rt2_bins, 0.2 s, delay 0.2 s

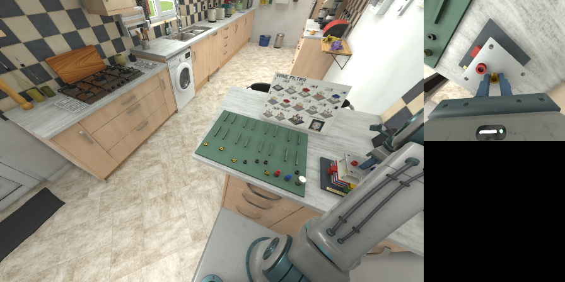R 549 -282 144, 0 -1 -100, 70 -72 0, 21. Base. Camera -6 182 669, 59 27 -76, 42 -91 0

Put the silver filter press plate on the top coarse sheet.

0 128 128 124 128 128 128 239 128 128 128
